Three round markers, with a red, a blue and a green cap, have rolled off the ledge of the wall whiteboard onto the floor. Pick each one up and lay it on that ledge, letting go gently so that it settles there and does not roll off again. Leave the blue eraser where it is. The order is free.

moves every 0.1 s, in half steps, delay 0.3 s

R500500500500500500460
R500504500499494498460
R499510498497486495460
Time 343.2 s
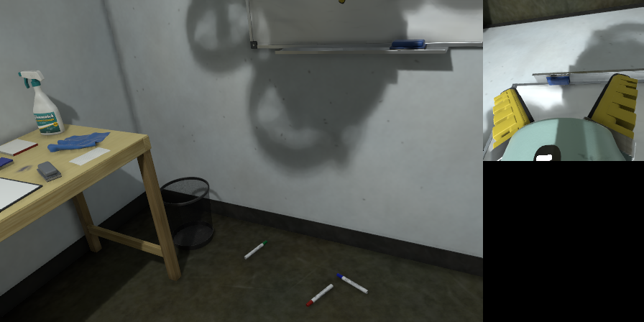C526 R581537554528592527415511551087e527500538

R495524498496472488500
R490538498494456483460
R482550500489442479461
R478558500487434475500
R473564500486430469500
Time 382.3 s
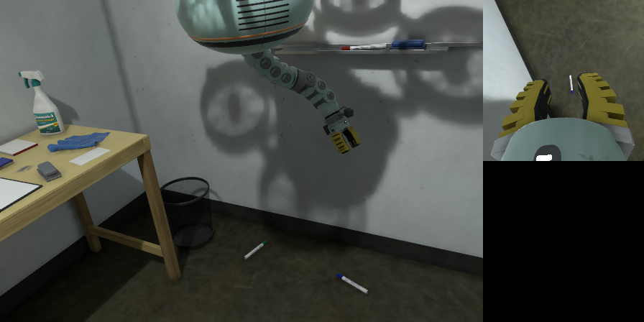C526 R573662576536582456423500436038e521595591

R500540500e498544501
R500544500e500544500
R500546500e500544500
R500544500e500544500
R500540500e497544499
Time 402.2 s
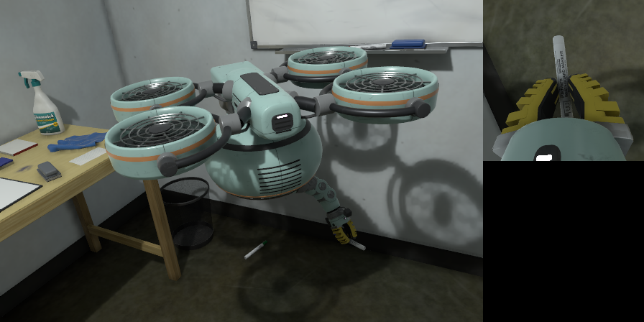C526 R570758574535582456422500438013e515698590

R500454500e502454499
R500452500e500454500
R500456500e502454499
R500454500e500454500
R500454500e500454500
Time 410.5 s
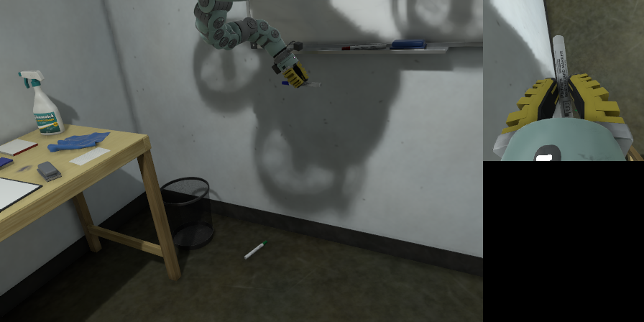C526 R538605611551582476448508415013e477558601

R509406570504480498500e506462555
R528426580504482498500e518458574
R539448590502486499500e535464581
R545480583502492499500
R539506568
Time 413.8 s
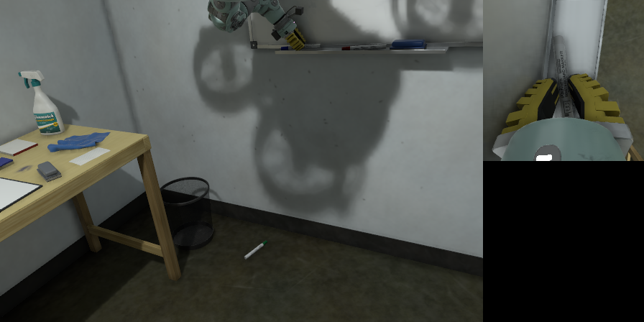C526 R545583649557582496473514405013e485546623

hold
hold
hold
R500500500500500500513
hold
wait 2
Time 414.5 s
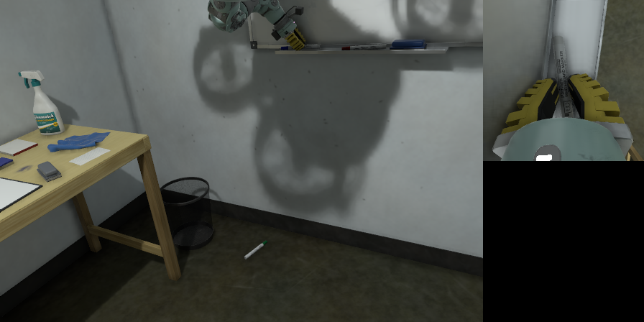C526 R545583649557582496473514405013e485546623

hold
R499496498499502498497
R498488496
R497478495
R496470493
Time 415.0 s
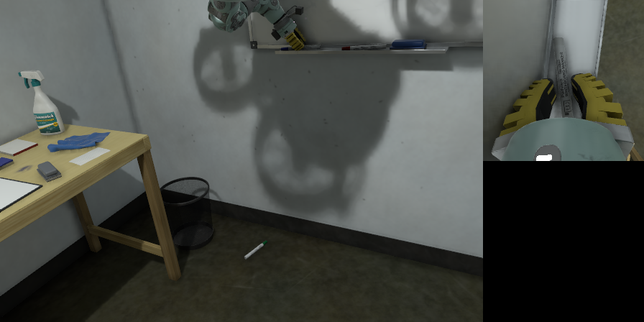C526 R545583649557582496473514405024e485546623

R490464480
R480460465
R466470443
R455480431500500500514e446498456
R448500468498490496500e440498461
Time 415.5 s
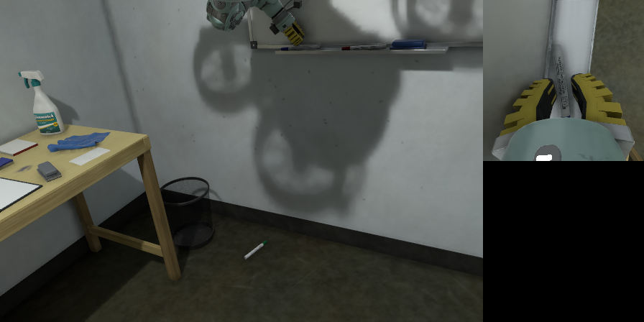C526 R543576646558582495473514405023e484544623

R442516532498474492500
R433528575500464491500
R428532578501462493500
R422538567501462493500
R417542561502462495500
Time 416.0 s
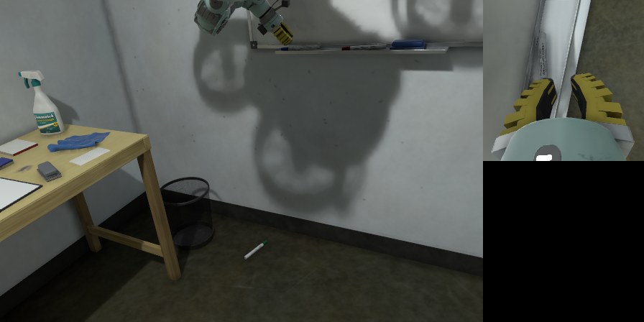C526 R531575642560580502485514402027e471544615

R410546548501462497500
R409550542499462498500
R408554531499464498500
R408558523499464498500
R410562508497466499500
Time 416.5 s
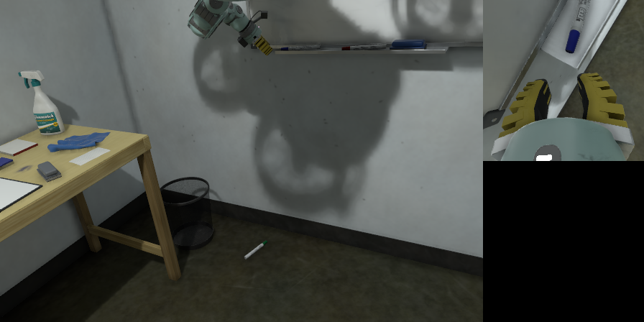C526 R510585657560577522517514402038e461547610

R412568500496466500500e476518467
R418572488494468501500
R421578478492468502500
R433580467491470500500
R443584460490470498500
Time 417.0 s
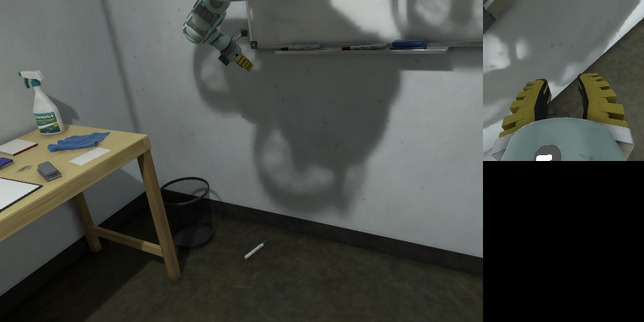C526 R488600660553577536545510411038e455552602

R462582457492472497500
R480578456493478495500
R496562466495484496500
R505542479498490496500
R506522490
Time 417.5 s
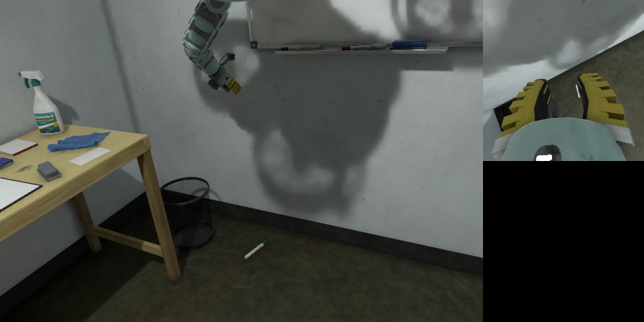C526 R475621651545579542565503424038e454559594

hold
R501500502500500500500
hold
R500500500
hold
R500504500
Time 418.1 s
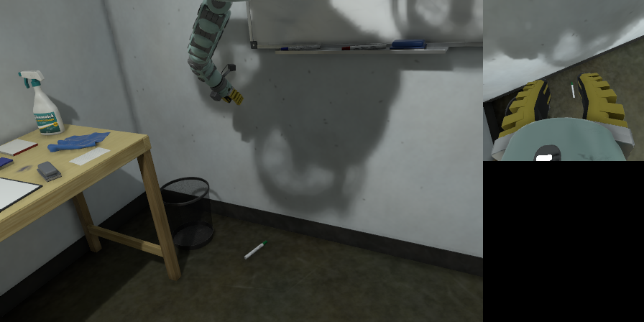C526 R475628647545578543570500429038e458564591

R500510500e498508501
R500518500e496518500
R499526498e496528497
R500532500e499534498
R500538500e500540500
R501546502e501544502
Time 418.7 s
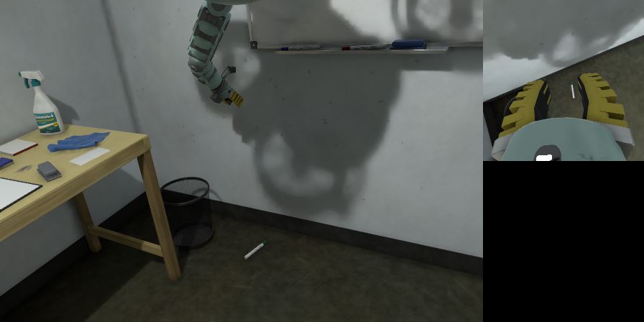C526 R475631647545578543570500428038e458566591

R500552500e502548504
R500556500e505550504
R499552498e504548503
R499548498e501544502
R500544500e500542500
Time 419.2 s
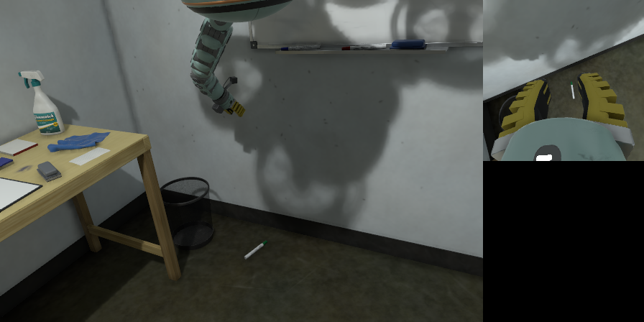C526 R475642647545578543570500428038e458576591

R500544500e500544500
R500542500e499544498
R499542498e498542496
R500544500e500544500
R500546500e501546502
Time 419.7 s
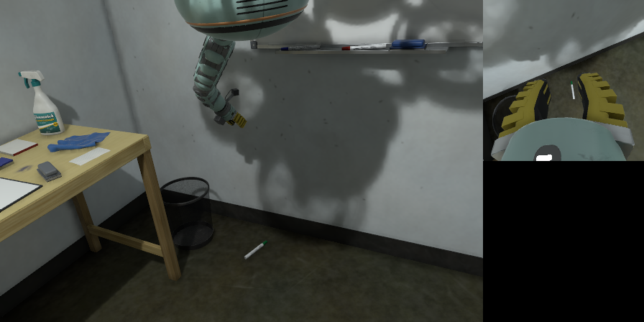C526 R475654647545578543570500429038e458587592

R500544500e500544500
R500542500e499542498
R500542500e499542498
R500546500e500544500
R500546500e500544500
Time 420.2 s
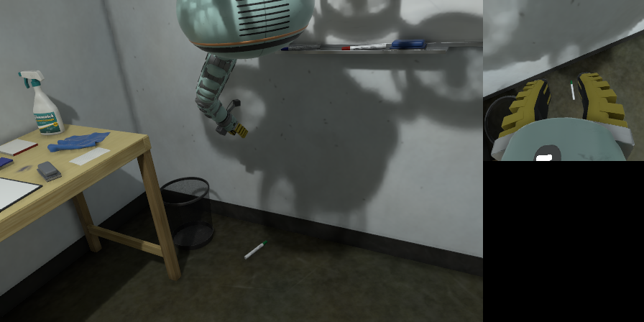C526 R475665647545578543570500429038e458599592

R500544500e500544500
R500542500e499542498
R500542500e499544498
R500546500e500546500
R500546500e500546500
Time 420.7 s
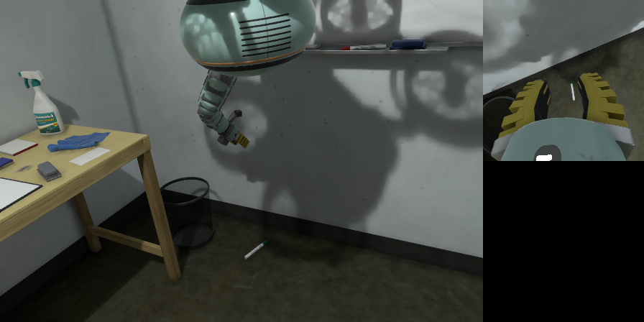C526 R475676647545578543570500428038e458610592

R500544500e500544500
R500540500e499542498
R498544501e500544500
R498544501e500546500
R500546500e500546500
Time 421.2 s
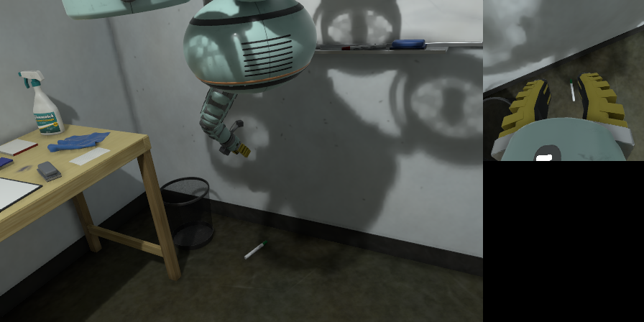C526 R475688647545578543570500429038e458621592

R502546499e500546500
R502548499e500546500
R500546500e500546500
R498544501e500544500
R498542501e500544500
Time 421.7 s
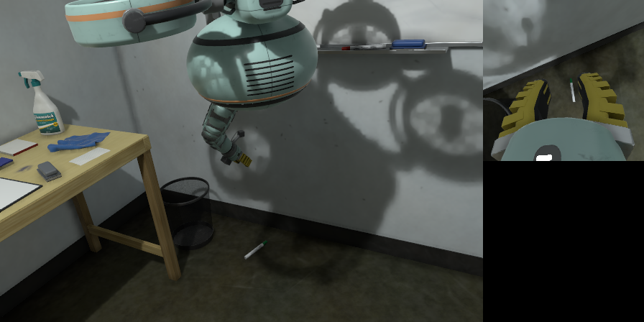C526 R475699647545578543570500429038e458632592

R500544500e500544500
R502546499e500544500
R502546499e500544500
R500544500e500544500
R498542501e499544498
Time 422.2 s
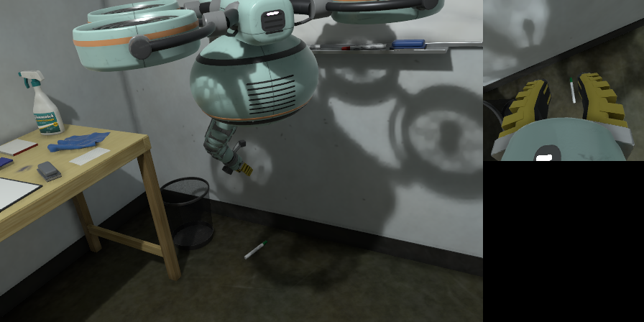C526 R475710647545578543570500429038e458644592

R498544501e499544498
R500542500e499544498
R500538500e498542496
R500532500e495538494
R500526500e495530496
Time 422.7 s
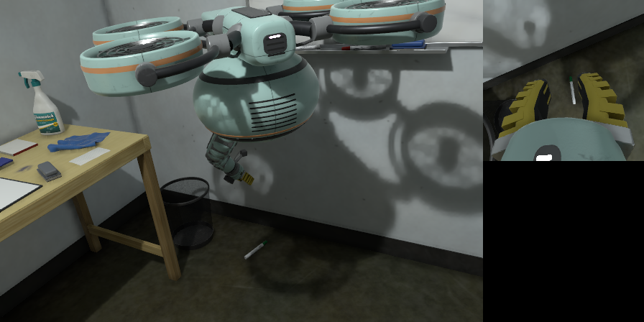C526 R475722647545578543570500429038e458655592

R500516500e499518498
R500508500e500508500
hold
R501502502
hold
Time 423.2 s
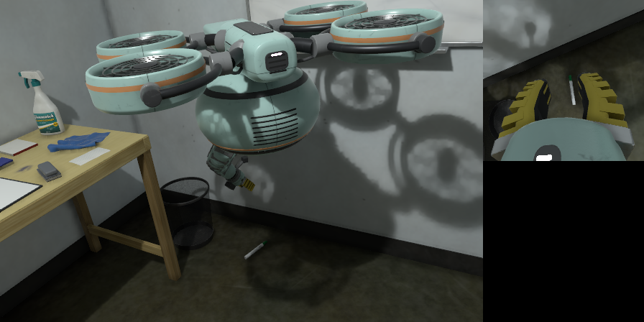C526 R475728647544578543570500429038e457663591

hold
hold
R500502500
R500506500e500508500
R500514500e500516500
R500524500e500524500
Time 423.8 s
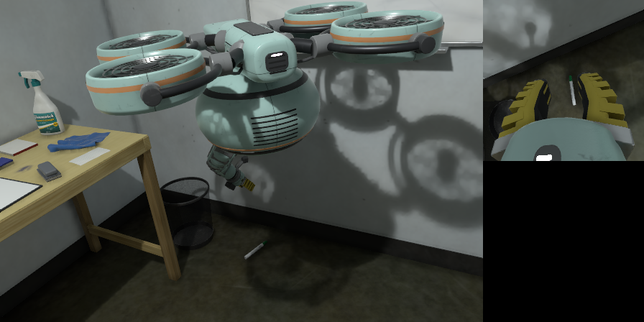C526 R475728647545578543570500429038e457664591

R499532498e500532500
R500540500e500540500
R500546500e500546500
R500554500e504550503
R500556500e505550504
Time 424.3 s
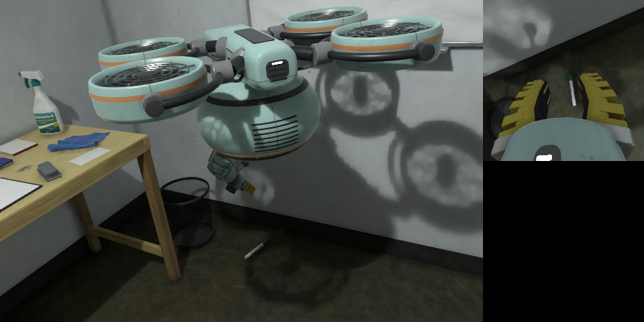C526 R475734647545578543570500429038e458668591

R500554500e505548504
R500548500e501544502
R499546498e500544500
R499542498e499544498
R500542500e499544498
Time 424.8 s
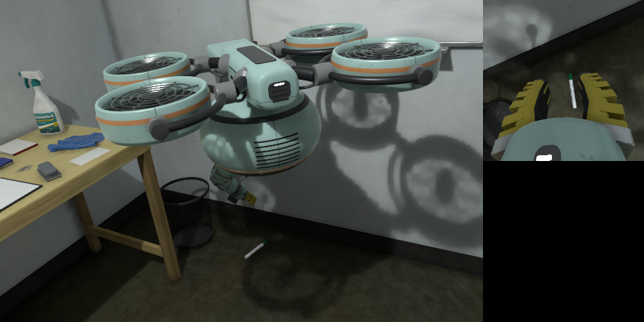C526 R475747647545578543570500428038e458680592

R500546500e500544500
R500546500e500544500
R500542500e499544498
R500544500e499544498
R499544498e499544498
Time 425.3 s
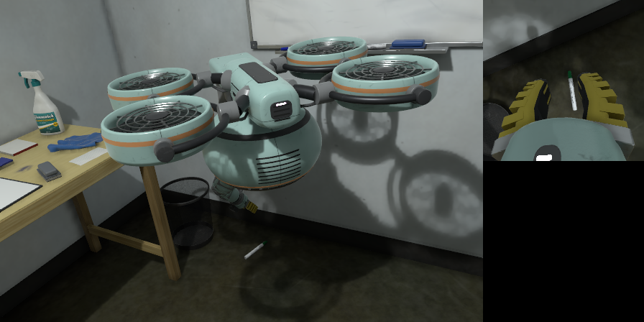C526 R475758647545578543570500429038e458691592

R500546500e501544502
R500544500e500544500
R501544502e500544500
R500546500e500546500
R500544500e500546500
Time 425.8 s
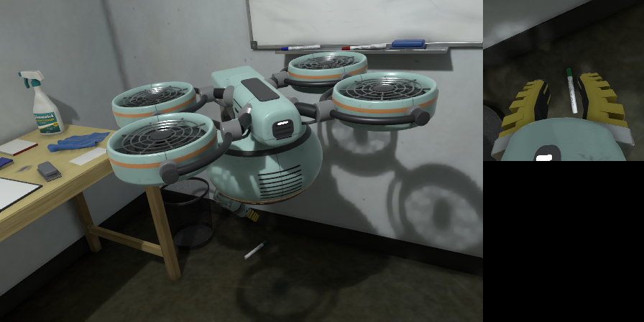C526 R475769647545578543570500429038e458702592

R500546500e500546500
R500546500e500546500
R500548500e500546500
R500544500e499546498
R500546500e500546500
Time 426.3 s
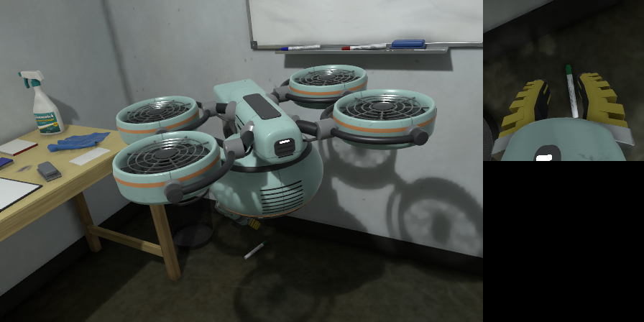C526 R475781647545578543570500429038e458714592

R499546498e500546500
R500546500e500544500
R500544500e499544498
R500544500e499546498
R500546500e500546500
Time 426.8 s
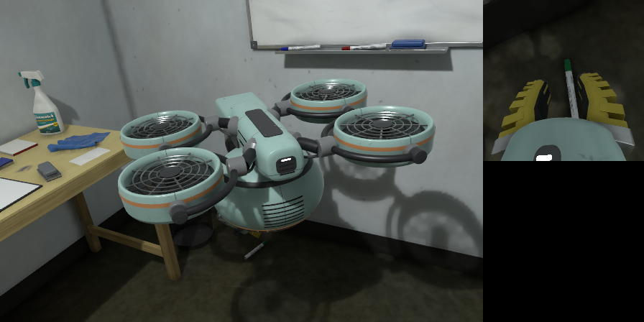C526 R475792647545578543570500429038e458726592

R500546500e500546500
R500540500e499544498
R500534500e495540494
R500526500e495530496
R500516500e499520498
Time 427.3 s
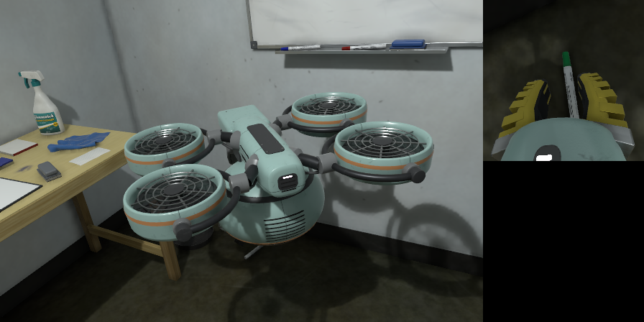C526 R475804647545578543570500428038e458737592

Re500508500
R499502503
hold
hold
hold
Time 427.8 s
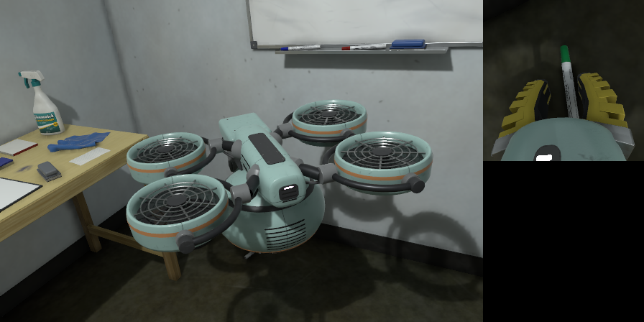C526 R475808647545578543570500429038e457744591

hold
R501502497
R503504496
R504506494
R504508494
R504510494498498501500
R502510495
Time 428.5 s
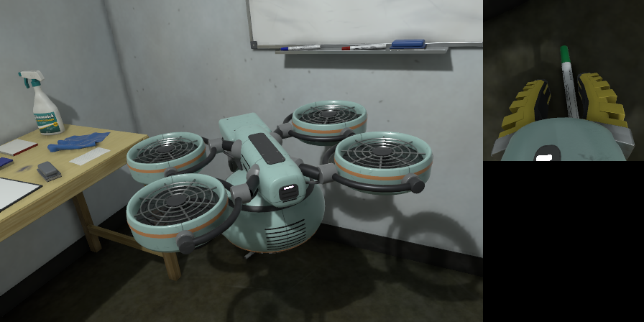C526 R475808647545578543570500429038e457744591

R501510497
R499512498
R500512500
R502512499
R502510499
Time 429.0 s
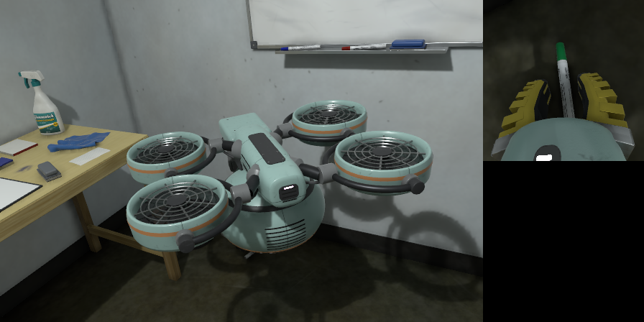C526 R476811646544579543571499429038e458745590

R499508498
R497508499501500502500
R499508498
R500508500
R500508500
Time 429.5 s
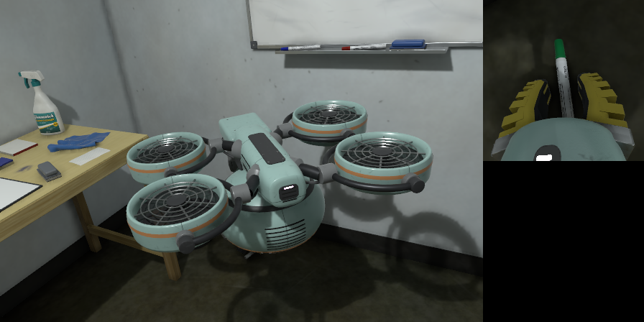C526 R476813646544579543571499429038e460746592

R500510500
R500500500
hold
hold
hold
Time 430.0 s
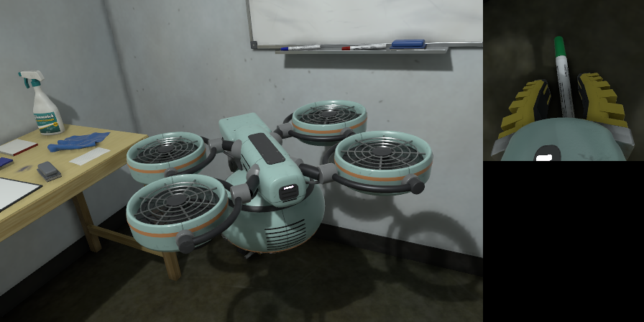C526 R476814646544579543570500429039e460746593

hold
hold
R501500497500500500470
hold
hold
hold
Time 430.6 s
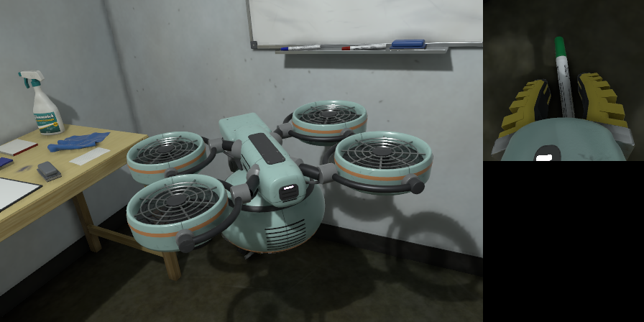C526 R476814646543579544571500429038e460746592

hold
hold
R497500504
hold
hold
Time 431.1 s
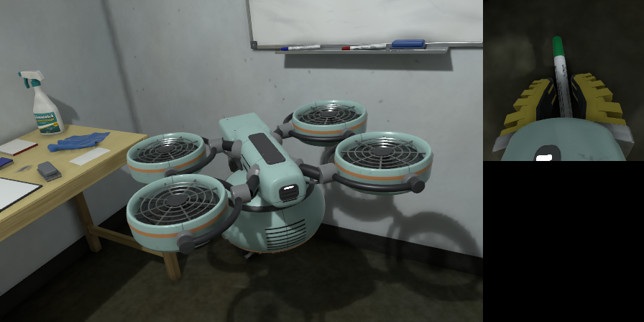C526 R476814645544579543571500429019e460746592

hold
R498496501500500500496
R497488499
R500474496
R502458490
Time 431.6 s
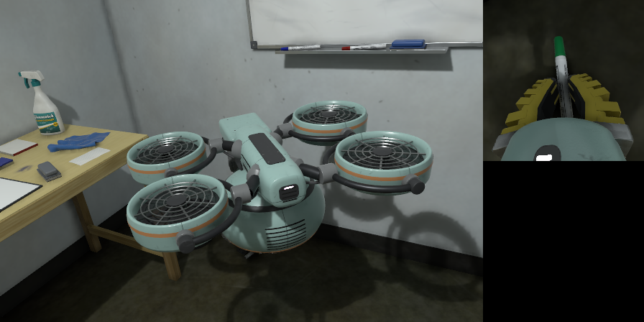C526 R476814645544579543571500429014e460746592

R505458488
R504476491
R503492501
hold
hold
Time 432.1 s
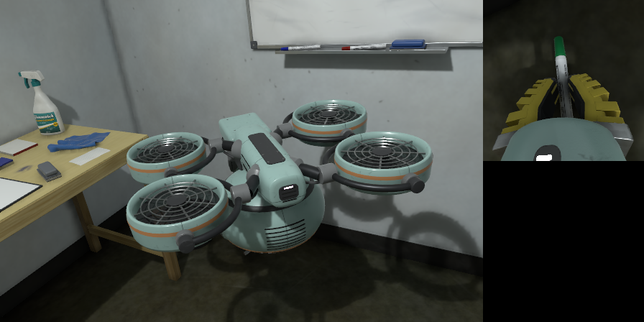C526 R476807643543579543571500429013e457743586

hold
R499500498
hold
hold
hold
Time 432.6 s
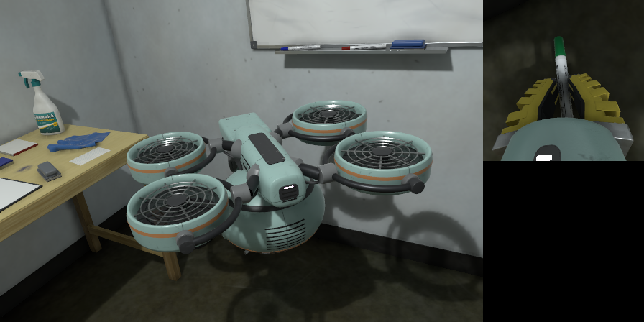C526 R476806644544579543571500429013e457743586

hold
hold
R500494500
R500488500e498486501
R500480500e501478502
R500474500e501472502
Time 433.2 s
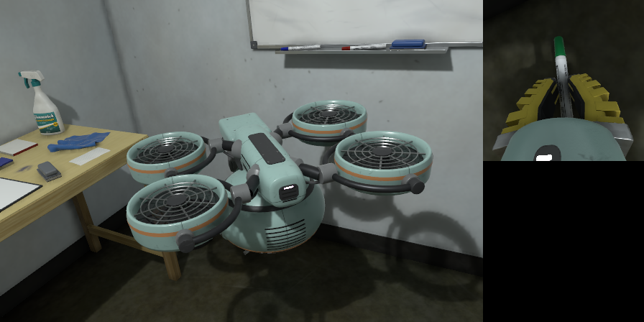C526 R476806644544579543571500429013e457743586

R500468500e500468500
R500460500e500460500
R500454500e500454500
R500448500e497452499
R500446500e496452497
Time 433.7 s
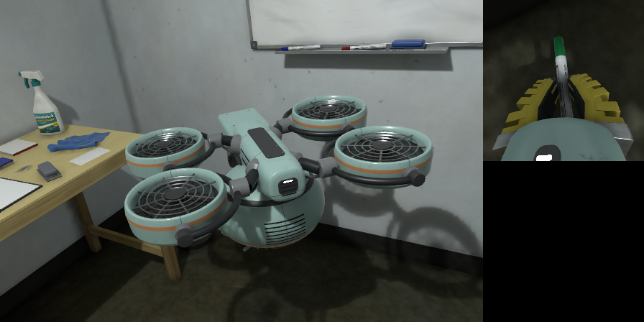C526 R476801644544579543571500429013e456737586

R500450500e496454497
R499456498e499458498
R500458500e500458500
R500458500e500458500
R500460500e501458502
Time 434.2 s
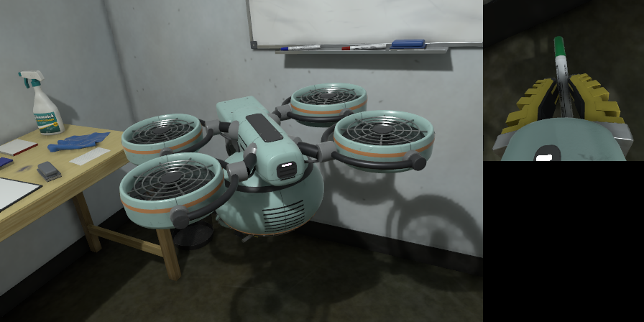C526 R476788644543579543571500429013e456725585

R500458500e500456500
R500454500e500456500
R500456500e500456500
R500460500e501458502
R500456500e500456500
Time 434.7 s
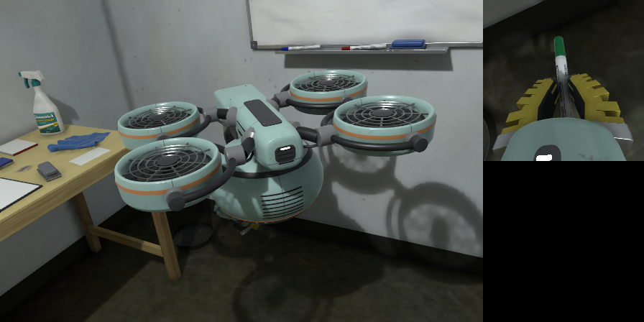C526 R476777644543579543571500429013e456715585

R500456500e500456500
R500456500e500456500
R500458500e501458502
R500458500e500458500
R500458500e500458500
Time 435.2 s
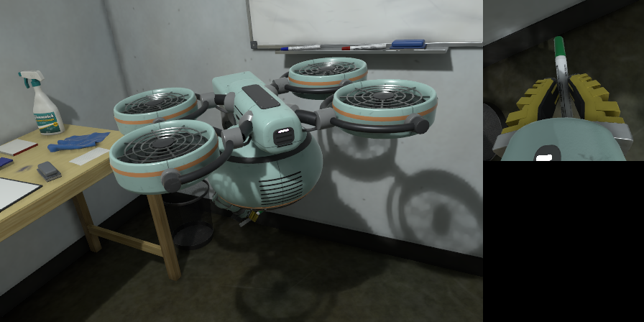C526 R476766644543579543571500429013e456703585

R500458500e500458500
R500458500e500458500
R500458500e500458500
R500458500e500458500
R500458500e500458500
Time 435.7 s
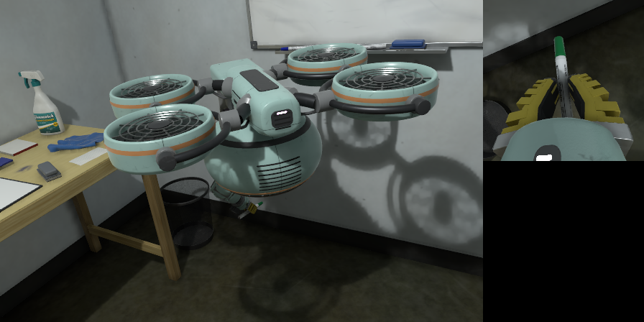C526 R476755644543579543571500429013e456693585

R500458500e500458500
R500458500e500458500
R500458500e500458500
R500460500e503458501
R500454500e500454500
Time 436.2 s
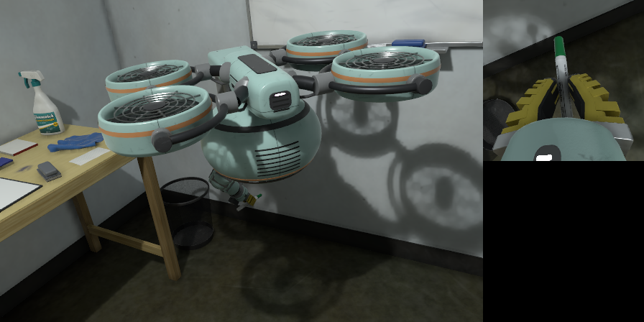C526 R476745644543579543571500429013e456682585

R500452500e499454498
R500456500e500456500
R500460500e501458502
R500456500e500456500
R500456500e500456500
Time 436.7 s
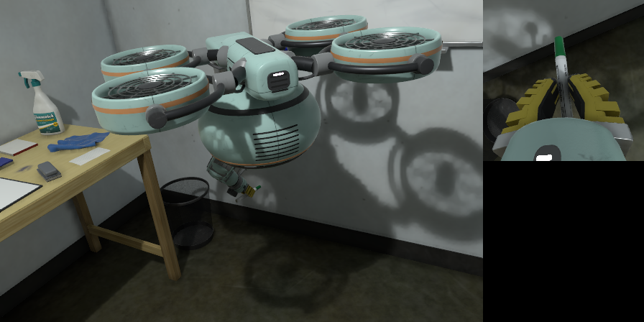C526 R476733644543579543571500429013e456671585

R500456500e500456500
R500458500e501456502
R500454500e500454500
R500454500e500454500
R500454500e500454500
